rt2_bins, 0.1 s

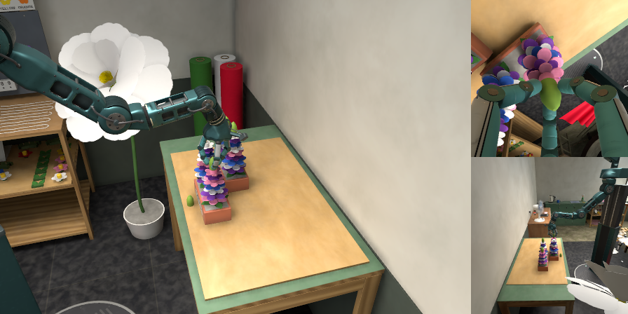R 553 -227 993, -20 2 -98, -97 13 20, 25, tips 0 -20 151, 18 11 152, -18 10 152. Base. Camera -191 -1028 1731, 61 57 -55, 68 -73 -1

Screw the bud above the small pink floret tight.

0 127 128 128 128 129 168 208 128 128 128 129 129 128 128 128 128 128 128 128
